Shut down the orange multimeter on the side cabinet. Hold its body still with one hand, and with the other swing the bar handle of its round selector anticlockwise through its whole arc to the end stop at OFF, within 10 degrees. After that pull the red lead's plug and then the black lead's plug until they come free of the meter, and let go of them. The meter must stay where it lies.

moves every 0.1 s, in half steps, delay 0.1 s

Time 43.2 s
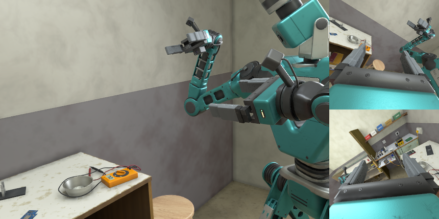C513 R510500486434507425432535564094e530565547 L531531397442507581574464557094e605587344

hold
R500504500 L500504500
R500514500e500514500 L500514500e500514500
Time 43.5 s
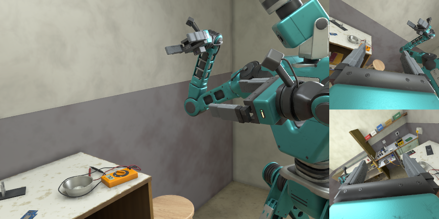C513 R510500486434507425432535564094e530565547 L531531397442507581574464557094e605587344

R500530500e499528503 L500528500e497530499
R500542500e500542500 L500542500e500542500
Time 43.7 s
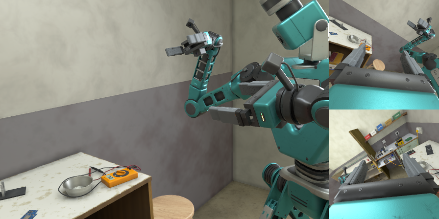C513 R510502486434507425432535564094e530567547 L531533397442507581574464557094e606588345

R500550500e502552495 L500550500e506546504
R500498496 L500500496500500500500
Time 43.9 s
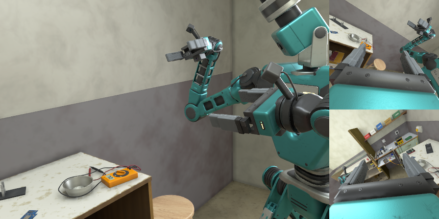C513 R510506487434507425432535564094e530571547 L531536397441507581574464557094e605592344

hold
L499502498
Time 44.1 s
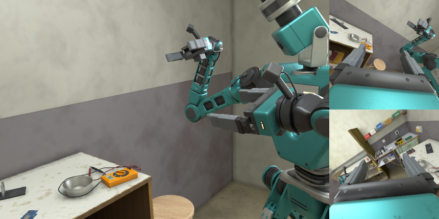C513 R510506486434507425432535564094e530571546 L531536396441507581574464557094e605592344

hold
hold
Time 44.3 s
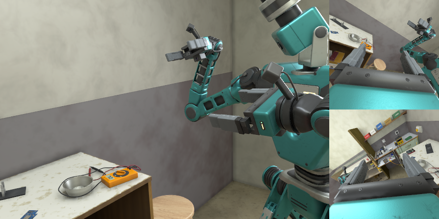C513 R510506486434507425432535564094e530571547 L531536396441507581574465557094e605592344

hold
hold
